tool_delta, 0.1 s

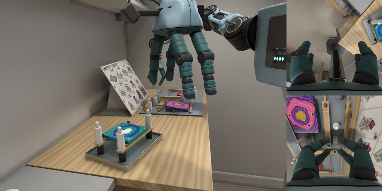R 69 233 1125, 0 100 -1, -96 0 28, 20, tips 19 -18 131, 19 18 131, -19 18 131, -19 -18 131. L 56 70 341, 0 100 0, -34 0 94, 112, tips 19 66 131, 19 -66 131, -19 -66 131, -19 66 131. Base. Camera 372, -2 26 96, 100 6 0

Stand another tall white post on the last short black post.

R456506513500498500499t500500500i500500500m500500500r500500500 L500500500500500500500
